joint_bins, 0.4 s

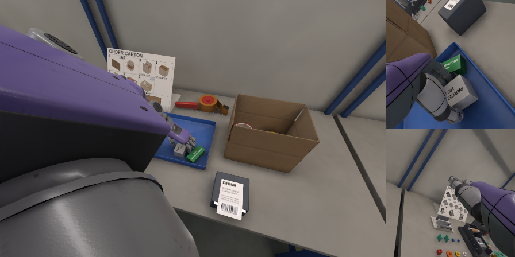R joints 36 100 -39 120 32 -16 64, 467 -369 331, 49 8 -87, 85 15 50, 30, tips 55 104 74, 26 144 97, 4 153 102, -18 147 95. L joints 55 89 -98 99 151 -19 -112, 277 401 32, 11 8 -99, -54 84 0, 59, tips 15 -10 124, 21 -84 126, 4 -84 125, -13 -85 121. Torso joints 528. Base. Head 51 48. Camera 67 61 602, 42 52 -75, 77 -63 0

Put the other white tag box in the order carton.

128 128 128 128 128 128 128 78 128 128 128 128 128 128 128 128 128 128 128 128 128 128 128 128 128 128 128 125 128 123 128 128 133 128 128 134 128 128 134 128 128 128 128 128 128 128
